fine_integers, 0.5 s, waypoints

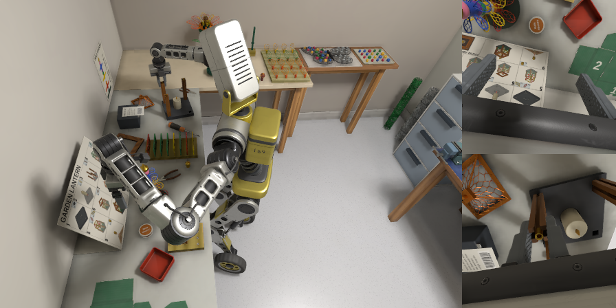R 551 -417 953, 0 0 -100, -85 -52 0, 20. L 333 397 1141, 1 0 -100, -33 94 -1, 110. Base. Camera -73 829 1925, 10 -65 -76, -98 -21 5
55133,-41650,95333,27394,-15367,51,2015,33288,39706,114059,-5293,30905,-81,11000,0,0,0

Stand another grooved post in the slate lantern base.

55166,-41709,93464,27398,-15337,-51,1014,33483,39590,114049,-5297,30926,-52,11000,-1,0,3
